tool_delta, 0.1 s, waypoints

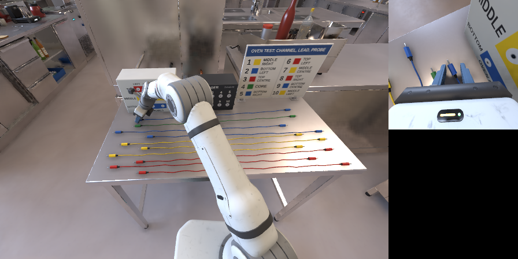R -299 576 646, -49 86 15, 29 0 96, 35. Base. Head 3 46. Camera 591, 0 72 70, 100 0 0

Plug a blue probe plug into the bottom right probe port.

R497499504500500500465 B500500500
